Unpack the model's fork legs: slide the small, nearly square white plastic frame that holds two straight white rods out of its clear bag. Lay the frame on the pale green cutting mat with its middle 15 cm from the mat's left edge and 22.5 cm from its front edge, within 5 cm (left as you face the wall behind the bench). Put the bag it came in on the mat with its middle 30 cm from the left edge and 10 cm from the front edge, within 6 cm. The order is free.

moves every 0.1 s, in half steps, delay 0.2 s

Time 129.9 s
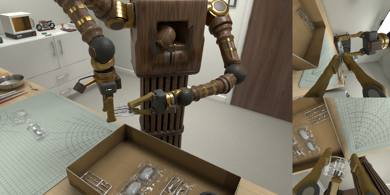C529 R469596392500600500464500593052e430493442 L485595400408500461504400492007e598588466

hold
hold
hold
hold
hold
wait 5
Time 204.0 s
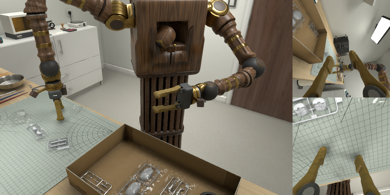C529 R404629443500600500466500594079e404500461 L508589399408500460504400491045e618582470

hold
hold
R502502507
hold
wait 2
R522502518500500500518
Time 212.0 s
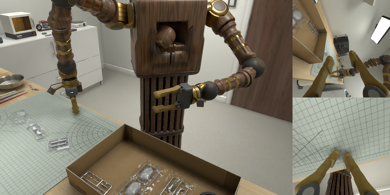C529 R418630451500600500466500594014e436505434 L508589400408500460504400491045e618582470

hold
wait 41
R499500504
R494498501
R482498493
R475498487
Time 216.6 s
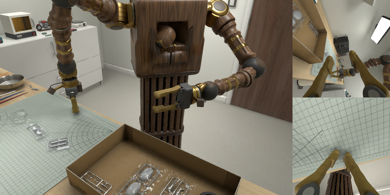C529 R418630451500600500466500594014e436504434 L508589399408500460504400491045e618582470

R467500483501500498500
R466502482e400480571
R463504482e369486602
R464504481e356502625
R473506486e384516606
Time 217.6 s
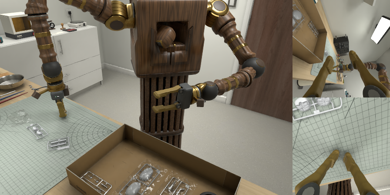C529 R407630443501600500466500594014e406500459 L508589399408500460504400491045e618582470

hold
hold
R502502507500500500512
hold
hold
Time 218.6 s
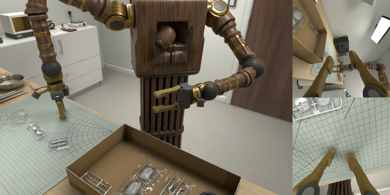C529 R406630443501600501466500594042e405500460 L508589399408500460504400491045e618582470

R502500507500500500522
hold
hold
hold
R503500505499500502528
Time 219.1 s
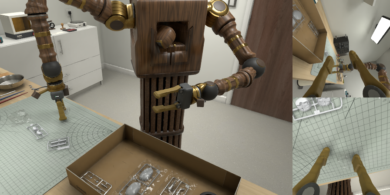C529 R406630443501600501466500594064e405500460 L508589399408500460504400491045e618582470

hold
hold
hold
R501498506500500500503
R497480503499500502500
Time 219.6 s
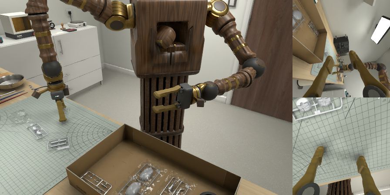C529 R407630443500600500466500594092e406500459 L508589399408500460504400491045e618582470

R496458502499500502503
R496442502
R493434502
R487424500e491464555
R481412498e504456552
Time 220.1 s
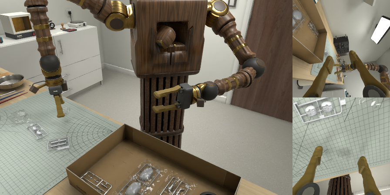C529 R406622442500600500466500594098e405495465 L508589399408500460504400492045e618582470

R477404497e516452544
R477406497e527452527
R483434496e525468505
Re516490484
R497488497
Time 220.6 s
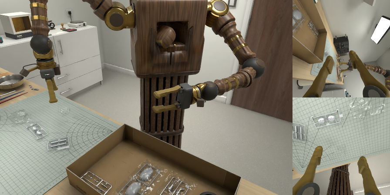C529 R402603441500600500466500594098e406483480 L508589400408500460504400492045e618582470

hold
hold
hold
hold
R498492496
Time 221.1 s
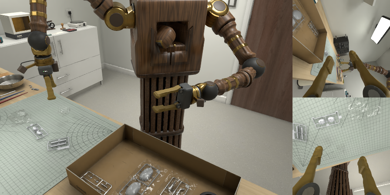C529 R401602441500600501466499594098e408480481 L508589399408500460504400491045e618582470

R497490495
R496488492
hold
hold
hold
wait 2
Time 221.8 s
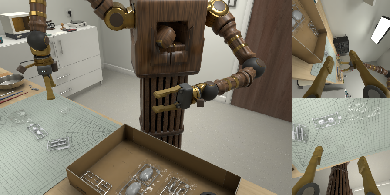C529 R401601441500600502466498594098e408480481 L508589399408500460504400491045e618582470

hold
hold
hold
hold
hold
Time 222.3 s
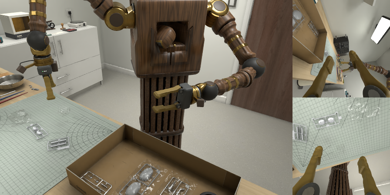C529 R401601441500600502466498594098e408480481 L508589399408500460504400491045e618582470

done
